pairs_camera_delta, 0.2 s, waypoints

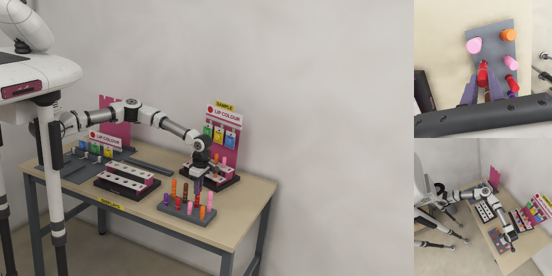R -39 226 1644, -9 92 39, -44 31 -84, 20. Base. Camera 948, 8 -92 -39

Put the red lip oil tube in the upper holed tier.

position x=+0 y=-3 z=-1 rotation rx=+0.0 ry=+0.0 rz=-0.1 grip=-20 | base forward=+0 left=+0 turn_left=+0.0
